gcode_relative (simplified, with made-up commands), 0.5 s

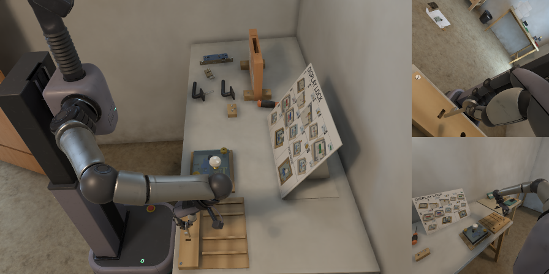R 378 -343 906, -7 0 -100, -100 1 7, 0, tips 13 33 104, 20 44 105, 5 44 105, -8 35 48. Base. Camera 525 -853 1778, -8 71 -70, 100 2 -9

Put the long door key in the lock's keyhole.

G91 G1 X6.7 Y98.5 Z24.9 A0.2 B1.0 C0.0 S0.0
M100 (ring) 0.0 1.0 -0.8
